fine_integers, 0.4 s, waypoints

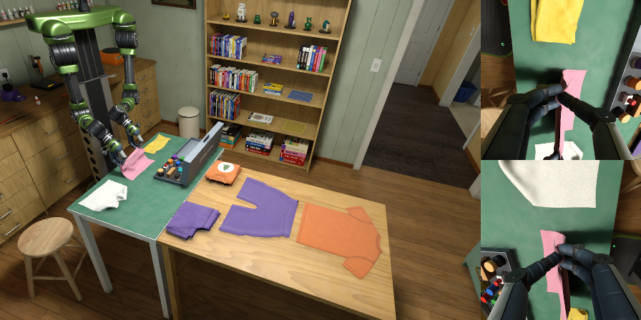R 503 -323 888, 23 4 -97, -95 -20 -23, 0, tips 0 -6 142, 12 6 144, -12 5 144. L 464 -154 895, 22 4 -97, 96 17 23, 0, tips 0 4 141, 12 -7 144, -12 -7 144. Base. Camera 1686 -1157 1895, -37 72 -58, 87 49 6
50297,-32304,88816,-22957,18653,-2312,0,0,-618,14174,1152,621,14427,-1151,452,14402,46385,-15367,89476,19178,22841,2634,0,0,372,14085,1152,-665,14356,-1151,-667,14441,0,0,0

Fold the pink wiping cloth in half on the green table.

47993,-32727,85896,-22969,18663,-2300,0,0,1047,13214,1152,-850,13725,-1151,-850,13783,44873,-15648,86624,19183,22849,2624,0,0,-1061,13266,1151,535,13779,-1151,799,13726,-3,-20,-4
